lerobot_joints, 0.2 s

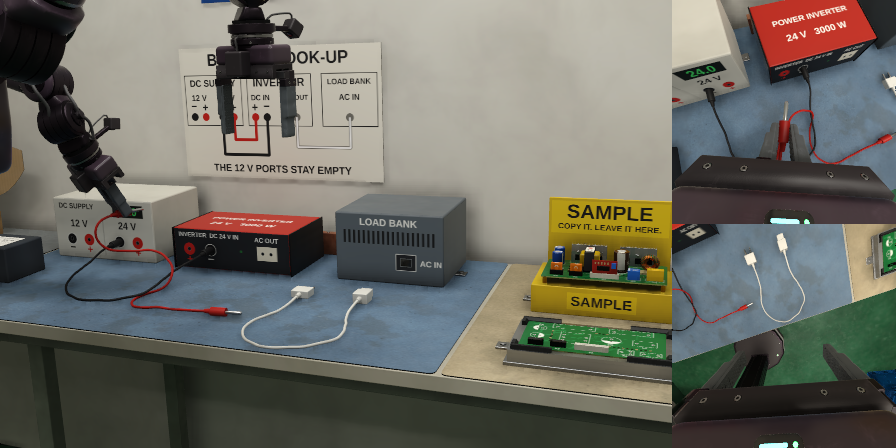R joints -17 136 24 118 -66 37 144, 417 -298 344, 0 0 -100, 0 -100 0, 110. L joints 93 49 -110 118 -55 -31 -38, 505 150 159, 49 -9 -87, -16 -99 1, 14. Torso joints 807. Base. Camera -481 -1103 468, 78 58 -23, 59 -81 -4
{"right_j1.pos": -16.6, "right_j2.pos": 136.1, "right_j3.pos": 23.6, "right_j4.pos": 118.5, "right_j5.pos": -65.6, "right_j6.pos": 37.4, "right_j7.pos": 143.5, "right_grip.pos": 100, "left_j1.pos": 93.4, "left_j2.pos": 49.4, "left_j3.pos": -109.8, "left_j4.pos": 117.9, "left_j5.pos": -55.3, "left_j6.pos": -30.8, "left_j7.pos": -37.5, "left_grip.pos": 13, "t1.pos": 807.3, "forward.pos": 0.0, "left.pos": 0.0, "turn_left.pos": 0.0}

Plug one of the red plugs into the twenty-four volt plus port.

{"right_j1.pos": -16.6, "right_j2.pos": 136.0, "right_j3.pos": 23.5, "right_j4.pos": 118.6, "right_j5.pos": -65.6, "right_j6.pos": 37.3, "right_j7.pos": 143.6, "right_grip.pos": 100, "left_j1.pos": 89.6, "left_j2.pos": 51.3, "left_j3.pos": -111.2, "left_j4.pos": 112.7, "left_j5.pos": -52.0, "left_j6.pos": -33.5, "left_j7.pos": -36.5, "left_grip.pos": 1, "t1.pos": 807.3, "forward.pos": -0.1, "left.pos": 0.0, "turn_left.pos": 0.0}
